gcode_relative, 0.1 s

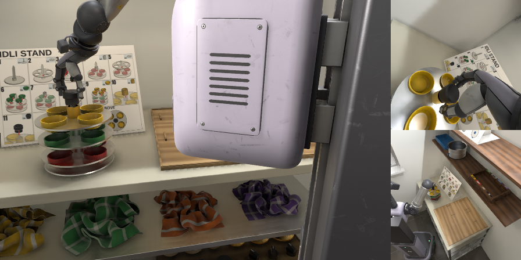R 505 -246 189, 0 1 -100, 96 -28 0, 53, tips 12 6 104, 20 72 105, 5 72 105, -8 34 55. Base. Camera -21 400 384, 28 -89 -35, -95 -30 0

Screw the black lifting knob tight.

G91 G1 X0.4 Y0.2 Z0.1 A-0.1 B-0.2 C4.7 S53.2
